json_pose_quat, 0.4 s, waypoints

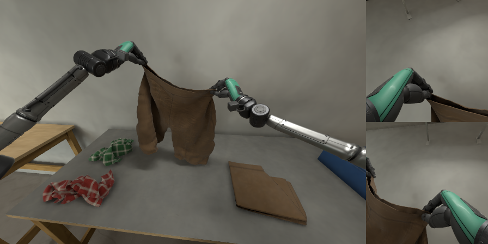R 669 -79 469, 72 61 -32, 45 -7 89, 0, tips 15 41 125, 22 52 126, 6 51 126, -13 47 122, -28 49 109. L 695 228 582, 80 -35 -48, -51 0 -86, 0, tips 12 -43 125, 22 -48 125, 2 -51 127, -13 -47 122, -28 -49 109. Base. Head 5 25. Camera 118 7 602, 88 8 -47, 9 -100 -1
{"right": {"position": [0.669, -0.079, 0.469], "rotation": [0.151, 0.464, 0.666, 0.564], "gripper": 0.000, "thumb": [0.015, 0.041, 0.125], "index": [0.022, 0.052, 0.126], "middle": [0.006, 0.051, 0.126], "ring": [-0.013, 0.047, 0.122], "little": [-0.028, 0.049, 0.109]}, "left": {"position": [0.695, 0.228, 0.582], "rotation": [0.232, -0.542, 0.668, -0.453], "gripper": 0.000, "thumb": [0.012, -0.043, 0.125], "index": [0.022, -0.048, 0.125], "middle": [0.002, -0.051, 0.127], "ring": [-0.013, -0.047, 0.122], "little": [-0.028, -0.049, 0.109]}, "base": [0.000, 0.000, 0.000], "head": [0.086, 0.437]}

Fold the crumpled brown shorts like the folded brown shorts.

{"right": {"position": [0.707, -0.083, 0.521], "rotation": [0.180, 0.510, 0.678, 0.499], "thumb": [0.020, 0.080, 0.102], "index": [0.018, 0.028, 0.114], "middle": [0.005, 0.038, 0.119], "little": [-0.028, 0.050, 0.109]}, "left": {"position": [0.718, 0.254, 0.560], "rotation": [0.212, -0.534, 0.676, -0.462], "thumb": [0.020, -0.085, 0.102], "index": [0.019, -0.026, 0.114], "middle": [0.006, -0.036, 0.119]}}
